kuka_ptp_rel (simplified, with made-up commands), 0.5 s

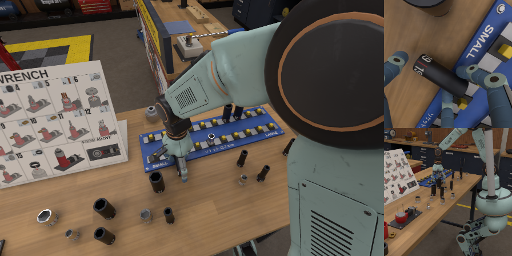R joints -17 11 117 -4 42 23, 378 123 20, 1 1 -100, 100 -4 1, 61, tips 0 -71 147, 21 10 147, -20 10 146. Torso joints 179. Base. Camera 52 185 565, 62 -21 -75, -32 -95 0

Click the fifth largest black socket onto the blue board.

PTP_REL {A1 -0.04, A2 -0.34, A3 0.16, A4 0.00, A5 0.17, A6 0.03}
GRIP(44.1)
SET_index({index_x -3.1, index_y -0.1, index_z -1.0})
SET_middle({middle_x 1.9, middle_y -1.2, middle_z -0.6})
